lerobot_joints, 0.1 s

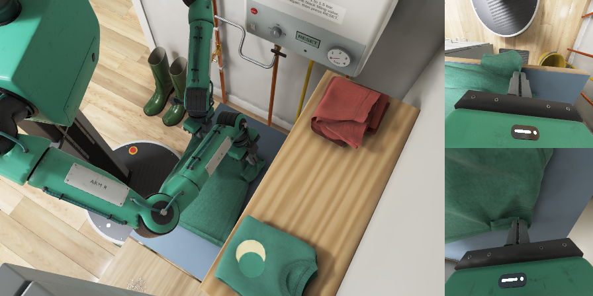R joints 57 10 -93 78 37 -78 100, 601 7 935, 35 -14 -93, 37 93 0, 3. L joints 50 32 -94 108 52 -74 55, 398 79 925, -5 -8 -100, 43 90 -9, 3. Torso joints 888. Base. Camera 671 -475 2142, -14 38 -91, 98 21 -6
{"right_j1.pos": 57.1, "right_j2.pos": 10.2, "right_j3.pos": -93.1, "right_j4.pos": 78.3, "right_j5.pos": 36.5, "right_j6.pos": -78.5, "right_j7.pos": 99.7, "right_grip.pos": 3, "left_j1.pos": 49.8, "left_j2.pos": 32.4, "left_j3.pos": -93.7, "left_j4.pos": 108.3, "left_j5.pos": 52.4, "left_j6.pos": -74.3, "left_j7.pos": 55.1, "left_grip.pos": 3, "t1.pos": 888.0, "forward.pos": 0.0, "left.pos": 0.0, "turn_left.pos": 0.0}

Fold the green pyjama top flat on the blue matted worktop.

{"right_j1.pos": 59.3, "right_j2.pos": 11.0, "right_j3.pos": -92.8, "right_j4.pos": 79.6, "right_j5.pos": 38.3, "right_j6.pos": -79.4, "right_j7.pos": 99.2, "right_grip.pos": 0, "left_j1.pos": 51.9, "left_j2.pos": 33.1, "left_j3.pos": -93.8, "left_j4.pos": 111.1, "left_j5.pos": 53.7, "left_j6.pos": -76.1, "left_j7.pos": 56.6, "left_grip.pos": 2, "t1.pos": 888.3, "forward.pos": 0.0, "left.pos": 0.0, "turn_left.pos": 0.0}
